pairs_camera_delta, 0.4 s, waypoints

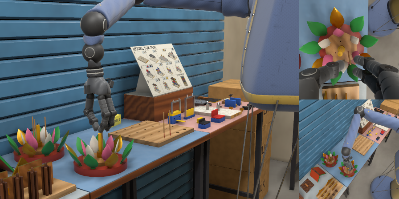R -178 94 1415, 7 99 15, 75 5 -65, 18, tips 0 -21 177, 15 20 179, -15 19 178. Base. Camera 503, -1 -98 -19

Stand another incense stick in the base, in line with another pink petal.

position x=+20 y=-45 z=+22 rotation rx=-0.3 ry=+0.1 rz=-0.9 grip=+10 thumb thumb_x=+0 thumb_y=-5 thumb_z=+0 index index_x=+0 index_y=+5 index_z=+0 middle middle_x=+0 middle_y=+6 middle_z=+0 | base forward=+0 left=+0 turn_left=+0.0
